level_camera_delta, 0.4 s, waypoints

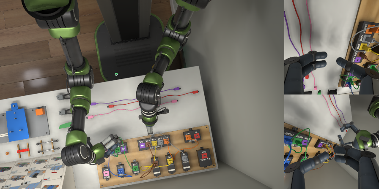R -95 1256 -108, 72 62 31, 31 -69 65, 11, tips 0 -15 128, 12 13 130, -12 13 130. L 25 1334 -13, -6 99 -16, 18 -15 -97, 21, tips 0 19 129, 12 -18 131, -12 -19 131. Base. Camera 1401, 0 100 8, 100 0 0

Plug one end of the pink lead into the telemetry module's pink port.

R599524553542529479503t500498501i500502501m500502501 L621515578516498494500t500500500i500500500m500500500 B500500500
